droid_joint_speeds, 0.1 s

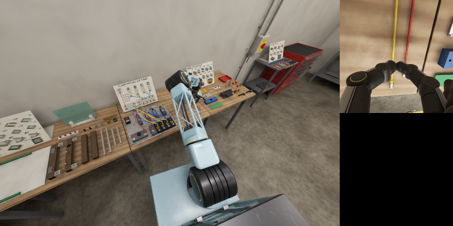R joints 0 73 -44 70 48 49 29, 830 -370 944, 3 -15 -99, 20 -97 15, 0, tips 0 -11 176, 30 112 167, 0 8 178, -30 113 166. Torso joints 686. Base. Head -17 49. Camera 15 180 1835, 63 -20 -75, -30 -96 0

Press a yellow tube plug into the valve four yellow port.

[0.00, 0.01, 0.00, -0.01, 0.00, 0.00, 0.01, 1.00, 0.000, 0.000, 0.000, 0.000, 0.000, 0.000, 0.000, 0.000, 0.000, 0.000, 0.000, 0.000, 0.000, 0.000, 0.000, 0.00, 0.00, 0.00]
